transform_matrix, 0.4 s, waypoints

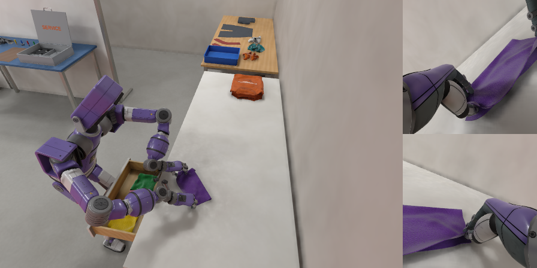R 649 -42 825, 23 33 -92, 95 14 29, 0, tips 15 43 124, 22 49 125, 7 49 126, -13 47 122. L 529 130 827, 26 33 -91, -82 -41 -39, 27, tips 16 -26 125, 21 -68 126, 4 -67 125, -13 -67 122. Base. Camera 869 -733 1956, -19 73 -66, 96 27 2
right matrix: -0.219 0.948 0.230 0.649 0.935 0.137 0.327 -0.042 0.278 0.287 -0.917 0.825; gripper: 0.000; thumb: 0.015 0.043 0.124; index: 0.022 0.049 0.125; middle: 0.007 0.049 0.126; ring: -0.013 0.047 0.122
left matrix: 0.503 -0.824 0.262 0.529 -0.848 -0.412 0.334 0.130 -0.167 -0.390 -0.905 0.827; gripper: 0.027; thumb: 0.016 -0.026 0.125; index: 0.021 -0.068 0.126; middle: 0.004 -0.067 0.125; ring: -0.013 -0.067 0.122
base: 0.000 0.000 0.000

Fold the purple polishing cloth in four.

right matrix: -0.218 0.950 0.222 0.649 0.933 0.136 0.332 -0.041 0.285 0.280 -0.917 0.824; thumb: 0.020 0.078 0.104; index: 0.019 0.026 0.114; middle: 0.005 0.037 0.119; ring: -0.013 0.048 0.122
left matrix: 0.503 -0.824 0.262 0.529 -0.848 -0.412 0.334 0.130 -0.167 -0.390 -0.905 0.829; gripper: 0.013; thumb: 0.015 -0.036 0.123; index: 0.021 -0.064 0.124; middle: 0.004 -0.065 0.124; ring: -0.013 -0.062 0.122
base: 0.000 0.001 0.000
